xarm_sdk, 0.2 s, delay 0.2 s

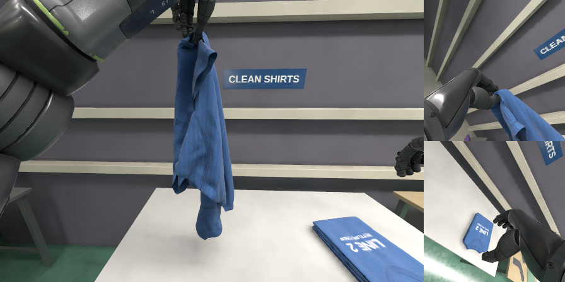R 389 -435 547, 3 -23 -97, 100 7 1, 79, tips 15 0 124, 21 93 126, 4 94 125, -12 94 122, -28 97 106. L 521 63 861, 72 26 -64, -60 -22 -77, 1, tips 14 -37 125, 22 -53 127, 2 -53 128, -12 -47 122, -28 -49 109. Base. Head 3 17. Camera 85 2 723, 95 5 -30, 5 -100 0
right.set_servo_cartesian([388.7, -434.7, 546.8, 179.1, 13.4, 93.7])
right.set_gripper_position(696)
right.move_thumb(15.1, 0.0, 124.4)
right.move_index(21.0, 93.4, 125.6)
right.move_middle(4.0, 93.8, 125.3)
right.move_ring(-12.5, 94.2, 121.7)
right.move_little(-28.2, 96.6, 106.2)
left.set_servo_cartesian([521.1, 63.1, 861.1, -129.8, 0.0, -70.0])
left.set_gripper_position(11)
left.move_thumb(14.3, -37.0, 125.3)
left.move_index(22.2, -53.3, 126.6)
left.move_middle(2.3, -53.3, 127.7)
left.move_ring(-12.4, -47.1, 122.0)
left.move_little(-27.9, -49.2, 109.3)
base.move(0.0, 0.0, 0.0)
head.move(3.0, 17.1)

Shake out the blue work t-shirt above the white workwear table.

right.set_servo_cartesian([404.3, -404.9, 525.5, 179.1, 29.4, 98.9])
right.set_gripper_position(452)
right.move_thumb(16.1, 24.2, 123.9)
right.move_index(21.0, 81.0, 126.1)
right.move_middle(4.0, 86.9, 125.3)
right.move_ring(-12.5, 91.6, 121.7)
right.move_little(-27.1, 92.6, 108.2)
left.set_servo_cartesian([520.9, 62.2, 861.4, -129.8, 0.0, -70.0])
left.set_gripper_position(0)
left.move_thumb(21.5, -83.5, 98.3)
left.move_index(17.7, -24.1, 111.8)
left.move_middle(5.4, -36.3, 118.4)
left.move_ring(-12.4, -47.0, 121.9)
left.move_little(-27.8, -49.9, 109.3)
base.move(0.0, 0.1, 0.0)
